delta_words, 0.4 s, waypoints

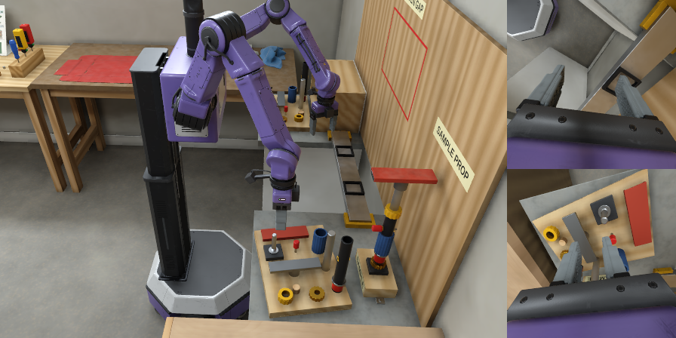R 88 824 850, 1 99 -11, 7 11 99, 33. L 290 885 1444, 2 100 0, 94 -2 35, 78. Base. Camera 1808, 1 60 80, 100 -1 0

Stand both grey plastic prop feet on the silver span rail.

R left 14 down 42 away 21 tipaway 6 ccw 2 tipleft 1 L left 71 up 25 away 120 ccw 22 tipleft 1 close 13 B500500500
